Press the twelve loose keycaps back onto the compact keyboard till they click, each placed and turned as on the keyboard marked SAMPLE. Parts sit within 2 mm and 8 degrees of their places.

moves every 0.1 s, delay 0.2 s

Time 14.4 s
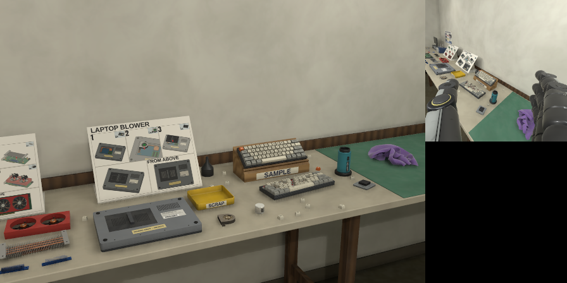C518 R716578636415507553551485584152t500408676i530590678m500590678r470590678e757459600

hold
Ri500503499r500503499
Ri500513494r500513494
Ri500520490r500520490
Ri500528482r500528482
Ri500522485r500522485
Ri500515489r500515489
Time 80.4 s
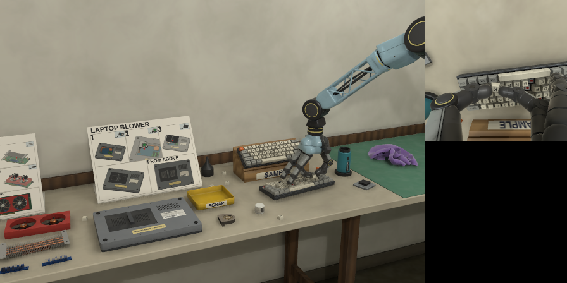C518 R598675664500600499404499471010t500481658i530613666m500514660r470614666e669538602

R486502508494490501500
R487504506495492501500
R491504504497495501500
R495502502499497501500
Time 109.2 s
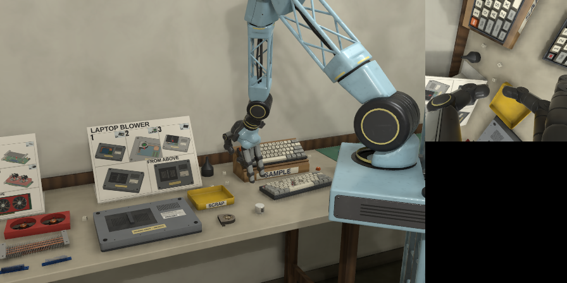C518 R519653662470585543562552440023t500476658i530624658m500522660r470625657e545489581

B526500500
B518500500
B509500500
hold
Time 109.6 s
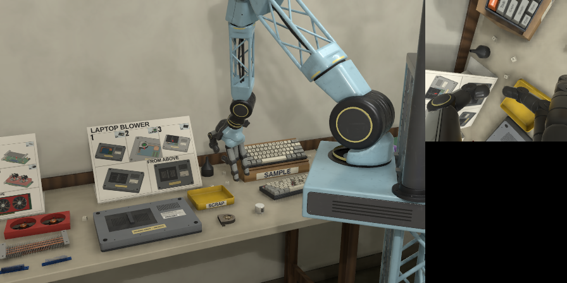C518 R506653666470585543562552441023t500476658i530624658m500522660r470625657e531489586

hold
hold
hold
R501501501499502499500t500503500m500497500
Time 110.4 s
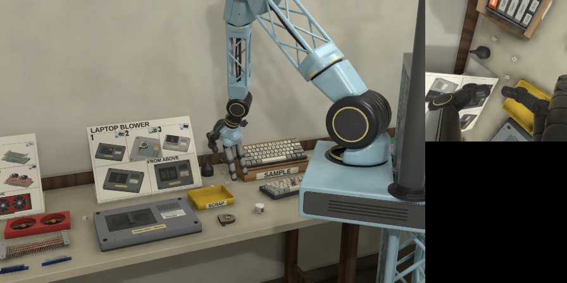C518 R506654667474587542560549437018t500477658i530622659m500519659r470623658e529489587

R508508509492511494500t500499500i500503497m500499500r500501500
R507508511492511495500t500500501m500503502r500501499
R506509512492510495500e531508536
R505509514492510495500t500499501i500505496e530511536
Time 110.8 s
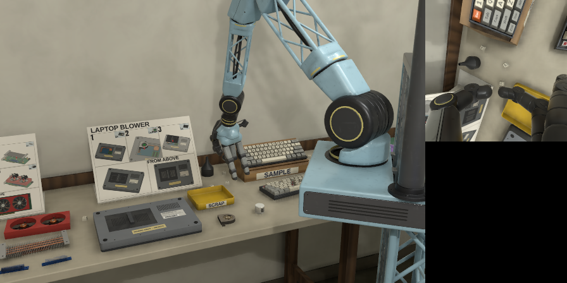C518 R509657671489593535553536423011t500480657i530621660m500515658r470623658e537489595

R505511518492510495500r500504496
R504515524490512495500i500503497r500505496
R504519530489513495500
R503522536488514496500
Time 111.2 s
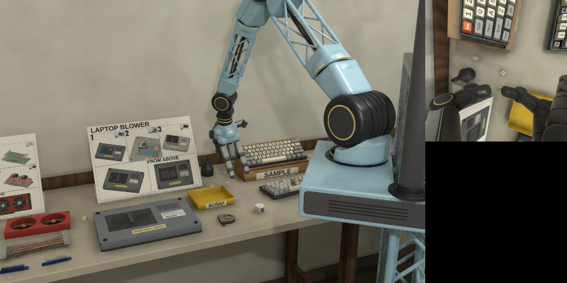C518 R512661677501597525543522412017t500479658i530625657m500519660r470621660e548494610

R501524538488514497500r500501499
R500525541488513497500
R500524540489512498500
R500521534491510499500
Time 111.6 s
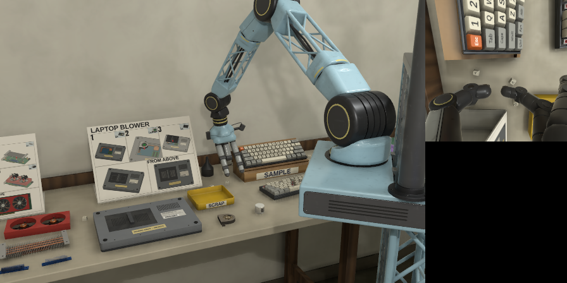C518 R512670692511599506524503403017t500479658i530625657m500519660r470625657e554511629

R500516525494507499500
R500510516497505499500
R499505509499503500500
hold
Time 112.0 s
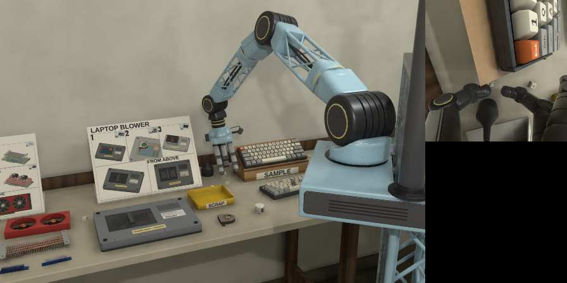C518 R512679705513599491511490401017t500478658i530625657m500519660r470625657e556532642

hold
hold
hold
hold
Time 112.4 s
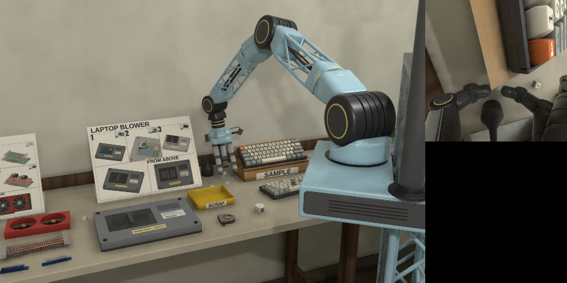C518 R512679706513599491509489401017t500478658i530625657m500519660r470625657e556535643

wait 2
R500502500
R499505500
R498510500
R498514499
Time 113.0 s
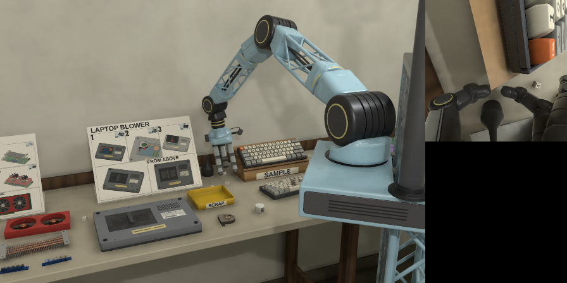C518 R512680706513599491509490401017t500478658i530625657m500519660r470625657e556535643

R498516499
R498514500
R499511500
R500506500
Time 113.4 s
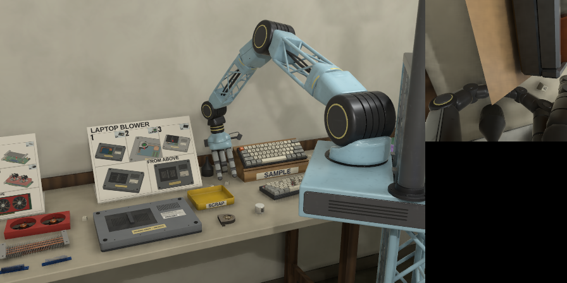C518 R511686706513599491509489401017t500478658i530625657m500519660r470625657e555539644

hold
Rt500501500m500498500
Rt500505500m500495500
hold
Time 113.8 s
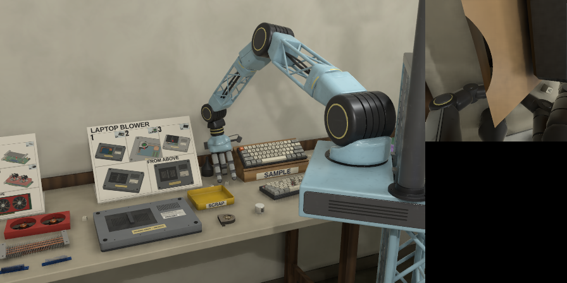C518 R511688706513599491509490401017t500479658i530625657m500519660r470625657e554541645

Rm500495500
R500501500t500499500m500499499
Rt500499499i500496504m500497498r500497503
Ri500493506r500495504
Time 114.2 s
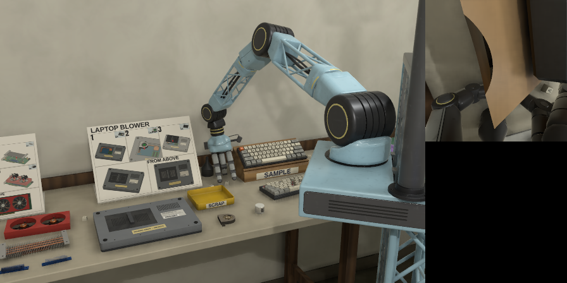C518 R511688706513599491509490401011t500482658i530625657m500516661r470625657e554541645

Ri500493506r500495505
Ri500496503m500498499
Rt500500501i500496503r500495504
hold
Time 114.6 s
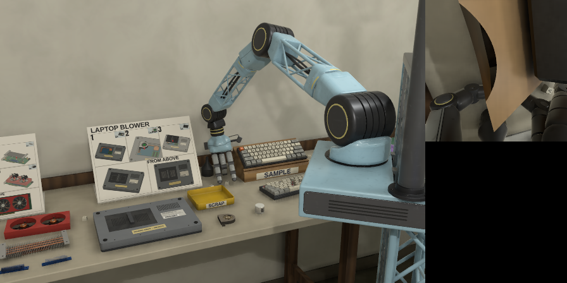C518 R511688706513599491509490401011t500481657i530618663m500515660r470620661e554541645

R500500500i500496503
R500497500
R501492500t500501500r500498502
R502479498
R504466497500501500500r500499501
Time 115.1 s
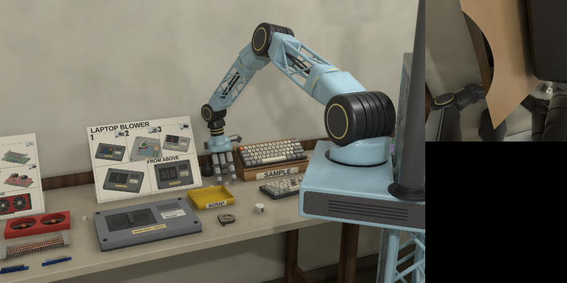C518 R511688706513599491509490401011t500481657i530614665m500515659r470616664e554541645

R506454495500503500500m500498500r500502498
R509448493500504501500
R511446492500504501500
R513449491500504501500t500502499r500504497
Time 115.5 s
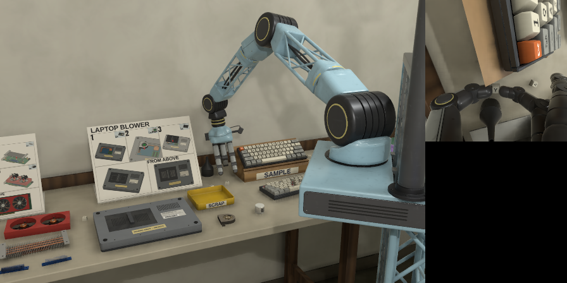C518 R512675705513599491507490401011t500481658i530614666m500515660r470615665e557531641

R516457488500506500500
R521467485500508501500
R527480481500510501500
R532493478501512502500
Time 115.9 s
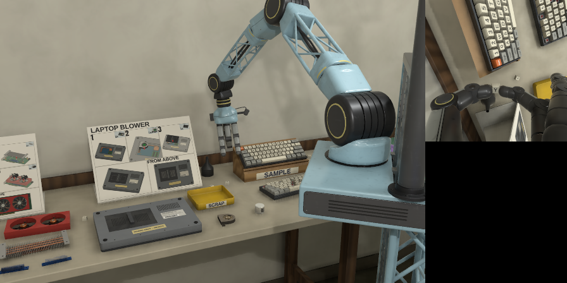C518 R518654701511599492501492400011t500481658i530614666m500515660r470615665e564513634

R537504473501514502500
R542509470502516502500
R544513468502517502500e515480485
R545516468502517502500
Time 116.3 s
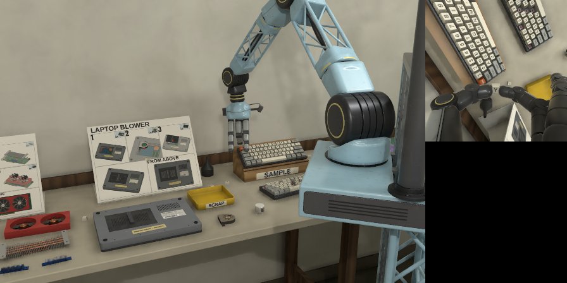C518 R531650692507599492484493402011t500481657i530614666m500515660r470618663e573501627

R544518468502516501500
R545517468503516501500
R543516469503516501500
R539515471502515501500
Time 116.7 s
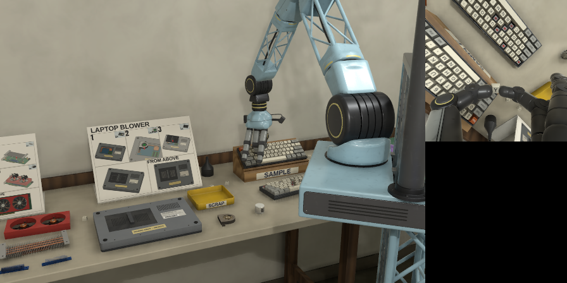C518 R550656679502600495460496408011t500481657i530614666m500515660r470618663e579493622

R532513477502512501500
R525510482502509500500
R516506487501506500500
R508503493
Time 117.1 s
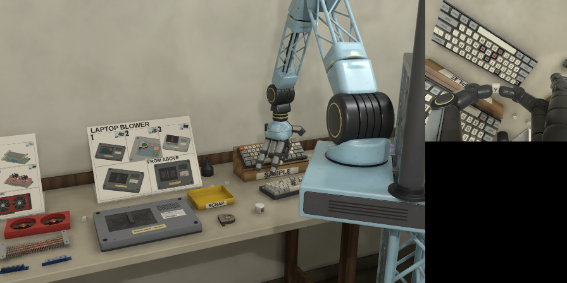C518 R567663668500600499441499419011t500481657i530614666m500515660r470618663e585490619

R504501497
hold
R500500500
hold
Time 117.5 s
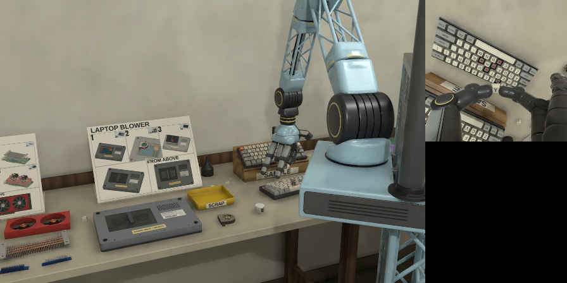C518 R572665665500600500437500423011t500481657i530614666m500515660r470618663e587490619

R500500500500503500500
R500500500500514500500
R500500500500527500500
R500500500500539500500
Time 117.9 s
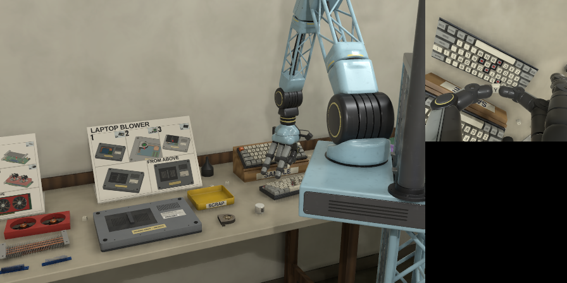C518 R572665665500600500436500423011t500481657i530614666m500515660r470618663e587490619

R500499500500548500500
R500499500501552500500
R500499500501553500500e473501495
R500500500500553500500
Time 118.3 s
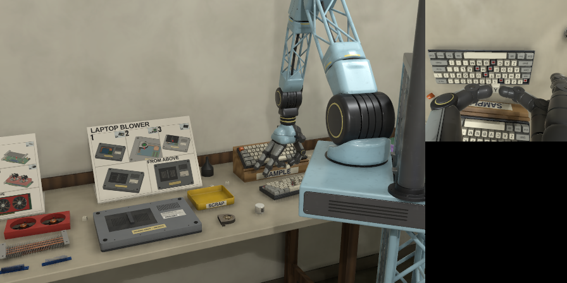C518 R572665665500600500405500468011t500481657i530614666m500515660r470618663e580489618

R500500500500553500500
R500500499500552500500
R500499499501552501500
R500499500501552500500e473504495
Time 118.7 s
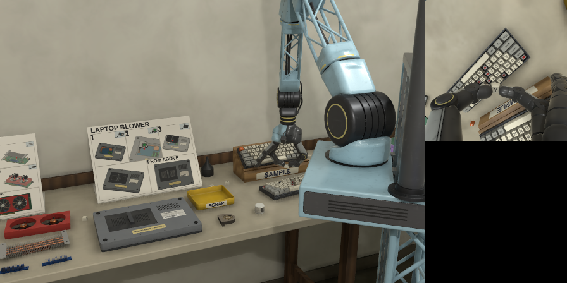C518 R572665665500600500416500554011t500481657i530614666m500515660r470618663e567490615

R500500500500553500500
R498500500500553501500
R500500500501552500500e470508494
R501500500500552500500
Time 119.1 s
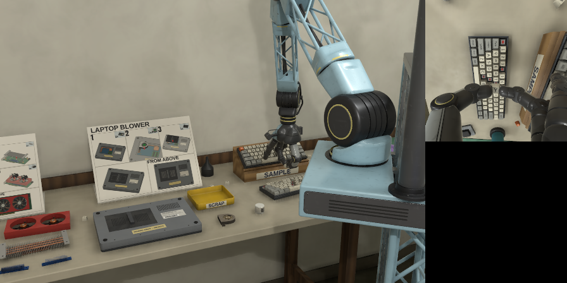C518 R572665665500600500469500595011t500481657i530614666m500515660r470618663e559492614

R499500500500551500500
R500500500501544500500
R500500500501534500500
R501501500501520500500
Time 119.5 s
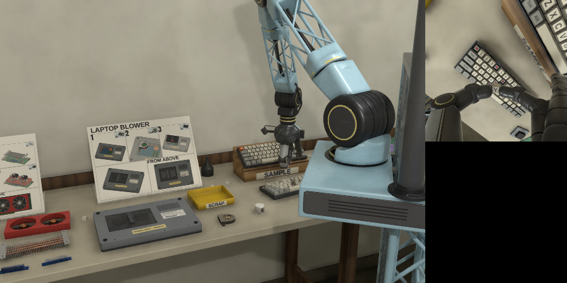C518 R572665665500600500545500589011t500481657i530614666m500515660r470618663e547495611

R502503500501509500500
R507507501502506500500e503504505
R510511503503509501500e507505509
R512516504505512501500
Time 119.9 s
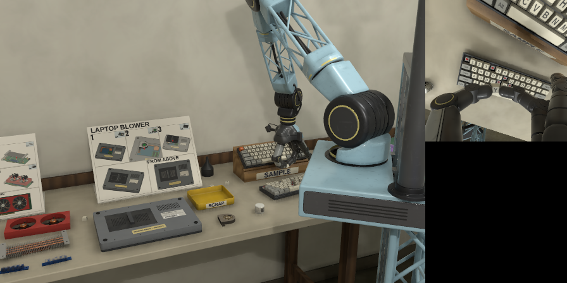C518 R572665665500600501573499568011t500481657i530614666m500515660r470618663e542497610

R513518504505513500500
R513517503505513500500
R509515502504510500500
R506511501503507500500
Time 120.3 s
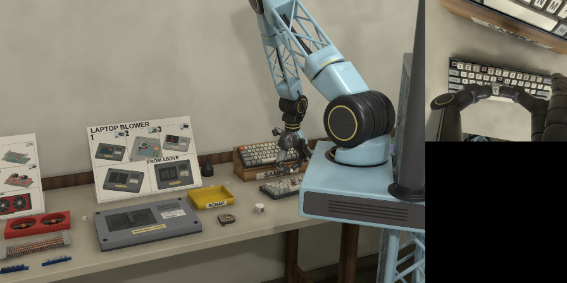C518 R577672666500600506583496555010t500481657i530614666m500515660r470618663e546500615

R503506500501504500500
R502502500
hold
hold
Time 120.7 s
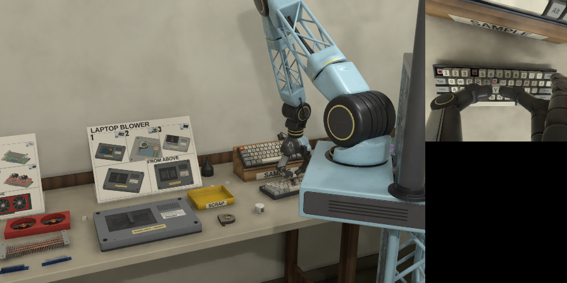C518 R580677667501599510589494545010t500481657i530614666m500515660r470618663e551502620

hold
hold
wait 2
R499503501
R498506502
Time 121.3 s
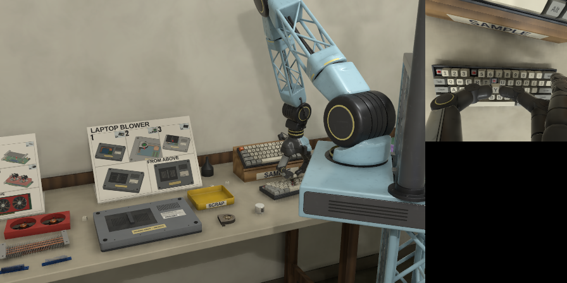C518 R580677667501599510589494545010t500481657i530614666m500515660r470618663e551502620

R497508502
R498509501
R499508500
R500505501m500499500
